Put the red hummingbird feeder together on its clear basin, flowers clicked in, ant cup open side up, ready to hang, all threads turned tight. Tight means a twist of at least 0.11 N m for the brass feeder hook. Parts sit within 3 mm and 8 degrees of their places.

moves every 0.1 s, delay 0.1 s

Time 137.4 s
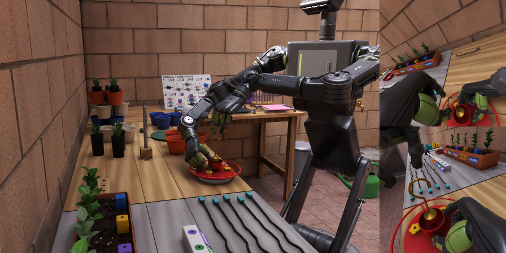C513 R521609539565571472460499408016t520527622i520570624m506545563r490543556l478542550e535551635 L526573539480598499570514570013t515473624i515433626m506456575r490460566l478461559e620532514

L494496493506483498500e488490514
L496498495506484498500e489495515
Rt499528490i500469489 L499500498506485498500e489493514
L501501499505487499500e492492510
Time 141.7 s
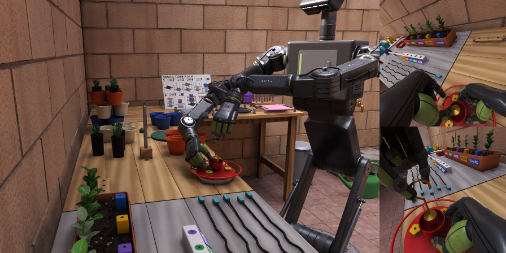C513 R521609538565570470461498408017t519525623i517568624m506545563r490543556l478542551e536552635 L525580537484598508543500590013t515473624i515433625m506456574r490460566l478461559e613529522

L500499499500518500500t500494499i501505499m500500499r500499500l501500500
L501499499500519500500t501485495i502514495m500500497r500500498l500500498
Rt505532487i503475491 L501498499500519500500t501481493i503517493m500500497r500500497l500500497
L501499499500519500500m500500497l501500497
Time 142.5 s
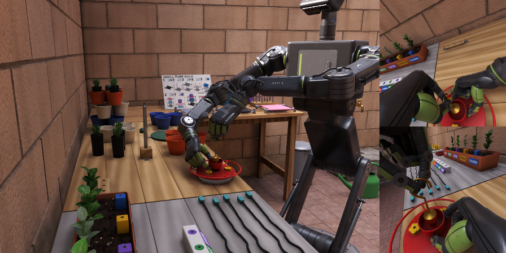C513 R521609538565570470460498408017t521525623i518568624m506545563r490543556l478542550e536552636 L525581537491599514583500556000t523459621i517447622m506456569r490460561l479460555e621528511

L500497500500520500500t493502501i500499501m500500497l500500498
L500497501501518500500t492503501i500498501m500500497r500499498l500499498
L500498501501512501500t491504501i500497501m500500499r500499499l500499499
Lt490504501i499497501m500500501r500499501l500499501
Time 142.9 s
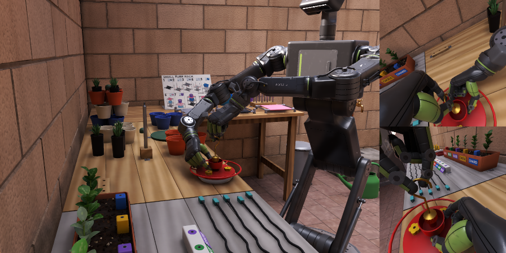C513 R521609538565570470460498408017t522525623i519568624m506545563r490543556l478542550e535552636 L525581537495598517595500530000t525462623i516444624m507456565r490459558l479460552e623529509

Lt490504501i499496501m500500503r500500502l500500503
Lt490504501m500500504r500501503
L500499502500499500500t492502501i500498501m500500502r500500502
L500499502500493500500t492503501i500497501m500500502r500500502l500500502
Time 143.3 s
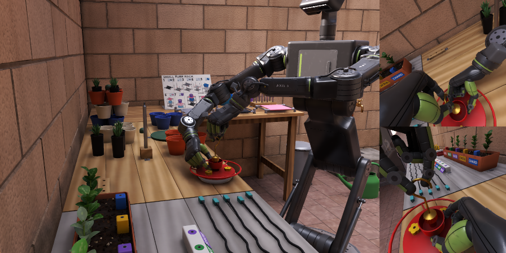C513 R521609538564570470460498408017t522525623i518568624m506545563r490543556l478542550e535552636 L525580537495598517596500528000t524464623i516442624m507456567r490459560l478459554e623529508

L500499501500486500500t491506501i499494501m500500502r500501504
L501499501500482500500t491508501i499491501r500501505
L501499501500481500500t492508500i499491501m500500502r500502503l500500502
L502500501500481500500t493507499i500493500m499500502r500500502e492497508
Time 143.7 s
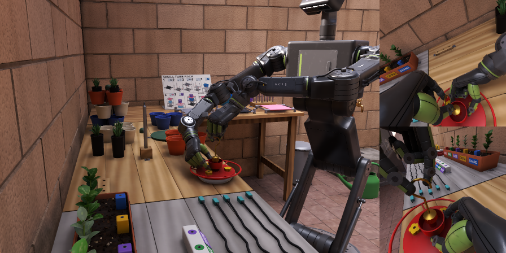C513 R521609539564571470460498408017t521525623i518568624m506545563r490543556l478542550e535552636 L524580537491598516588500548010t519471625i515436625m507456570r490460565l478459556e621529511

R502504502e499497496 L502500499500482500500t495504499i500497500m499500502
R502503502 L502499499500482500500t498502500i500499500m500500502l501501502
R502502501 L502499500500482499500t501499500i500501500m500500502
R502501501 L502498501500483499500m500500502
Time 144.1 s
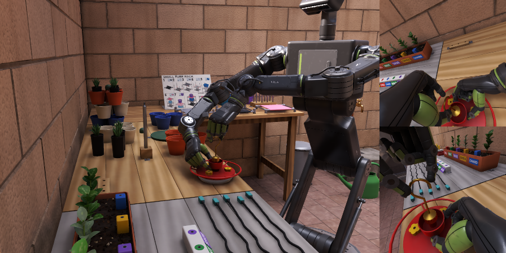C513 R521609539564571471460498408017t521525623i518568624m506545563r490543556l478542550e535551636 L524580537488598513574500567017t513476624i515431625m506456572r490460566l478460558e619528513

R501500501 L502494501500486500500
R501499500 L502489500500490500500
L502484500500494500500
L502488500500497500500
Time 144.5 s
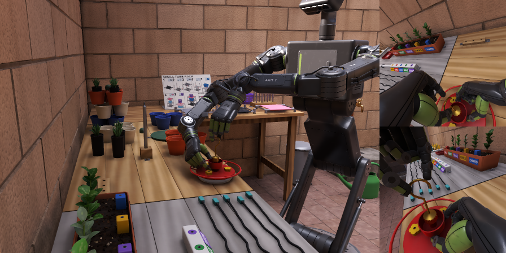C513 R521609539565571471461498408017t521525623i518568624m506545563r490543556l478542550e535550636 L524577537486598510557500582015t515474624i515432625m506456574r490460566l479461559e616527518

hold
hold
L501499500
Rt502525492i500481494 L501497500t501507500i500493500
R501497500t501509498i500493499 L504490499t501519500i500481500
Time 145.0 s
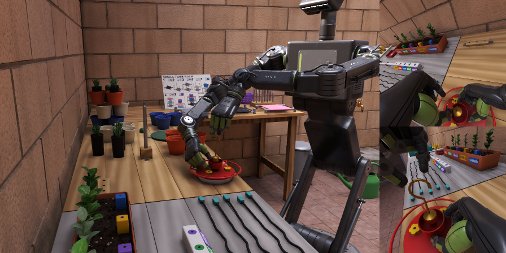C513 R521609539565571471461499408017t520525623i518568624m506545563r490543556l478542550e535550636 L525575537486598510556500583015t515474624i515432625m506456574r490460566l479461559e615526518

R500494500t500499500i500501500 L508482498500500501500t500521500i499479500
R498491500t501496500i501503500 L519479494502498505500
R497486501t501495500i501505501 L530481491505495509500i500494500
R494483503t499483500i500518501m500499505r500498503l501498504 L537487488507493512500t500502500e533506465
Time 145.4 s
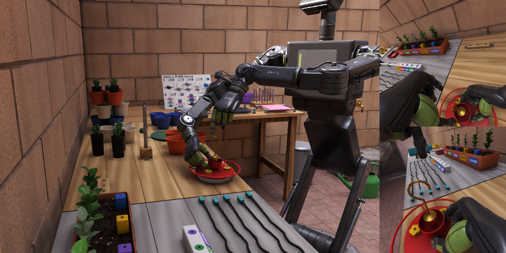C513 R520607539565571472461499408020t519522623i518569624m506545563r490543556l478542550e534549636 L529568535480597512554501584046t515495624i515411626m506456574r490460566l479461559e622525509

R489482505t497482500i498521501m500500506r500499503l500498504 L540492488508493513500
R483481509t496488501i497519500m500500506r500498506l501498507 L540495488507493513500
R477480514t497498501i498503500m500500506r500499503l500499503 L537497489507493512500
R473476523i499496500m500499505 L530498491506494510500
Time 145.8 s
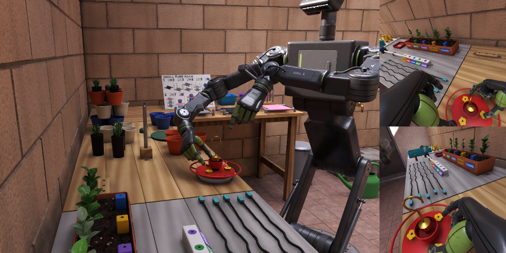C513 R514600541565571472461499408048t516505624i516592625m506545569r490541561l479540556e532545637 L545565530460590518544501590047t515496624i515411626m506456574r490460566l479461559e639531496

R471472530m500499504r500500502l500500502 L522498493505495508500
R476474529i500497500 L512498497e513503494
R483479523t500501500r500500502 Le503498498
R492488513r500500502l500500501
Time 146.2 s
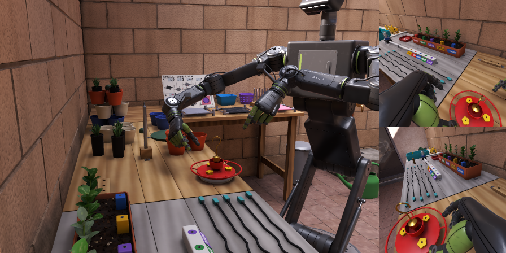C513 R502589553565571472460499408042t515508625i515586625m506544574r490541563l478540558e530540643 L552564528451585521539500592047t515496624i515411626m506456574r490460566l479461559e645533493

Rl500500501
hold
Rr500499501 L502499499
L502499500
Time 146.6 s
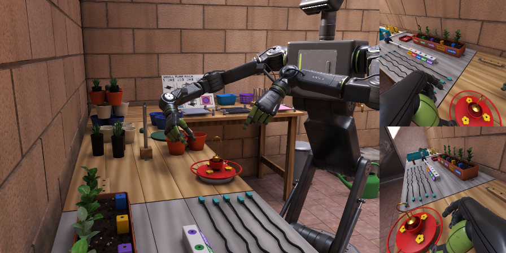C513 R500588555565571472460500408041t515508625i515585625m506544574r490541565l478540559e529539643 L552564528451585521539500592047t515496624i515411626m506456574r490460566l479461559e645533493

hold
hold
R501499500
hold
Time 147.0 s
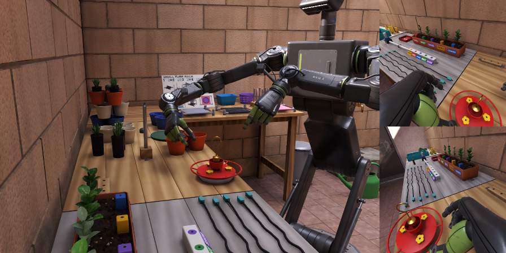C513 R500588555565571472460500408041t515508625i515585625m506544574r490540566l478540559e529539643 L552564528451585521539500592047t515496624i515411626m506456574r490460566l479461559e645533493

hold
hold
hold
hold
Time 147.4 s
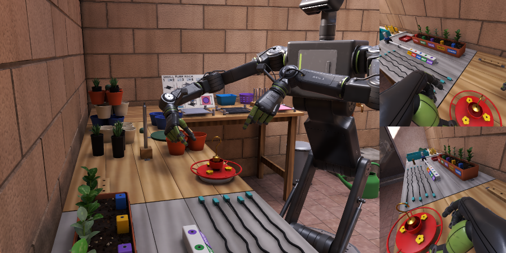C513 R500588555565571472461500408041t515508625i515585625m506544574r490540566l478540559e529539643 L552564528451585521539500592047t515496624i515411626m506456574r490460566l479461559e645533493

hold
hold
hold
hold
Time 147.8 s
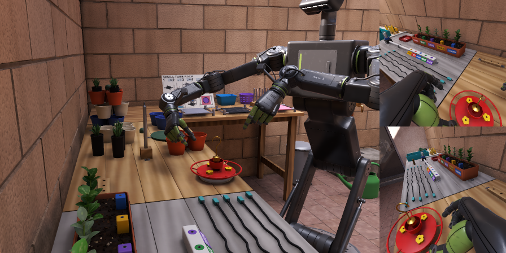C513 R500588555565571472461500408041t515508625i515585625m506544574r490540566l478540559e529539643 L552564528451585521539500592047t515496624i515411626m506456574r490460566l479461559e645533493

done
